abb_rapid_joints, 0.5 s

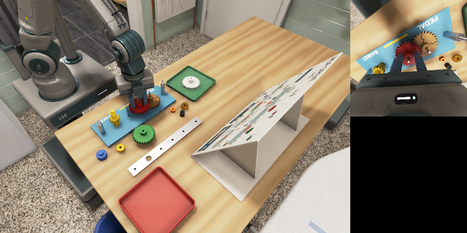R joints -54 16 -42 118 15 51 30, 449 124 51, 0 1 -100, 45 89 1, 32. Torso joints 421. Base. Camera 885 -177 617, -41 47 -78, 74 68 1
MoveAbsJ [-53.6,15.8,-41.8,118.4,14.7,50.6,30.0], vmax, fine, tool0;
g_MoveTo 31.7;
Set_torso [420.7];
Set_base [0.0,0.0,0.0];

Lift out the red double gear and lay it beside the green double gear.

MoveAbsJ [-54.3,14.4,-42.3,117.4,13.2,52.5,31.3], vmax, fine, tool0;
g_MoveTo 0.0;
Set_base [-0.1,0.0,0.0];
